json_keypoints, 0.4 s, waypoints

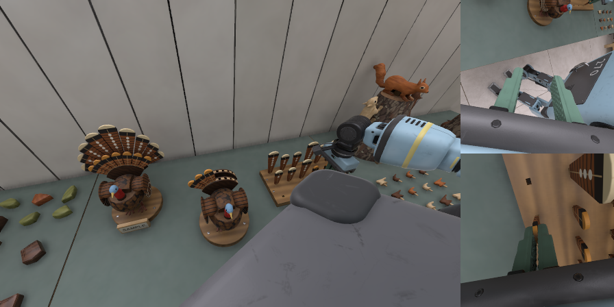R 246 -609 83, 0 0 -100, 91 -42 0, 5. L 329 257 410, 0 -70 -71, -72 -49 48, 37. Base. Head -40 42. Camera 147 -54 581, 57 -48 -66, -64 -77 0
{"right": {"points": [245.5, -608.6, 203.0, 234.8, -603.6, 82.9, 257.3, -613.8, 83.0]}, "left": {"points": [328.3, 341.3, 495.2, 307.9, 242.7, 423.9, 349.4, 271.0, 396.0]}, "base": [0.0, 0.0, 0.000], "head": [-0.697, 0.725]}

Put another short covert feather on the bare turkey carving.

{"right": {"points": [302.7, -497.0, 278.9, 294.0, -492.8, 158.8, 312.4, -501.2, 158.9]}, "left": {"points": [328.2, 341.4, 495.3, 307.8, 242.8, 424.0, 349.4, 271.0, 396.2]}, "base": [0.0, 0.1, 0.000]}
